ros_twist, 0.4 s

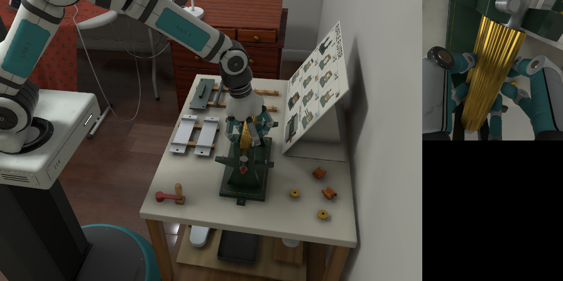R 641 177 130, 23 0 -97, 79 -58 19, 44, tips 0 -41 146, 30 -3 144, 11 16 140, -12 28 144, -38 -14 146. Base. Camera 713 -623 835, -18 72 -67, 98 19 -5

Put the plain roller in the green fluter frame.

twist: {linear: {x: 0.002, y: 0.000, z: 0.002}, angular: {x: 0.00, y: 0.00, z: 0.00}}
gripper: {position: 0.083}
thumb: {thumb_x: 0.000, thumb_y: -0.039, thumb_z: 0.001}
index: {index_x: 0.043, index_y: -0.028, index_z: 0.007}
middle: {middle_x: 0.040, middle_y: 0.054, middle_z: 0.014}
ring: {ring_x: -0.037, ring_y: 0.031, ring_z: 0.007}
little: {little_x: -0.028, little_y: -0.006, little_z: 0.000}
cmd_vel: {linear: {x: 0.000, y: 0.000}, angular: {z: 0.000}}
